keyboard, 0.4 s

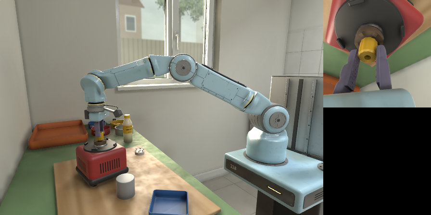R -247 236 734, 0 100 0, -9 0 -100, 27. Base. Camera 1277, 0 18 98, 100 1 0

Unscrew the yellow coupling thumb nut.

> d11 w5 q47 x27
